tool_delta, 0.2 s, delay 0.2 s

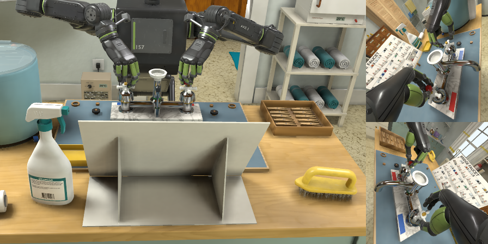R -145 603 1275, 1 100 0, 77 -1 -64, 34, tips 15 22 124, 24 71 125, 6 71 125, -10 40 66, -22 39 60. L 59 597 1294, 0 100 -1, 62 1 78, 0, tips 11 -43 122, 29 -63 128, 5 -50 123, -10 -43 55, -22 -42 51. Base. Camera 744, 3 50 86, 100 -7 0

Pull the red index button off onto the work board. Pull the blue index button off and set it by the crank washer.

R496499464502498504501t500500500i500500500m500500500l500500500 L494502478501500497500t500492497i494516495m501495502r500500500l500500500 B500500500
